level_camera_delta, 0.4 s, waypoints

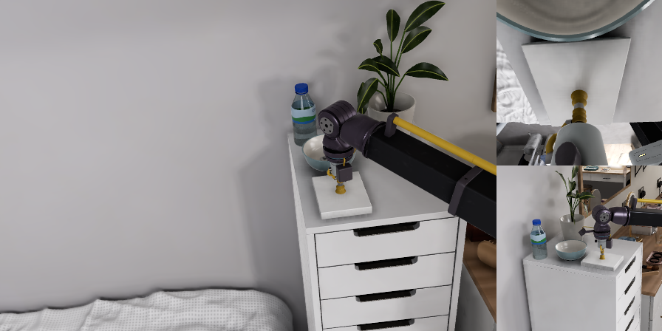R 120 749 1019, 0 100 0, 98 0 21, 0. Camera 768, -7 54 84, 99 13 0

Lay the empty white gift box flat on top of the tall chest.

R500500500500500500540
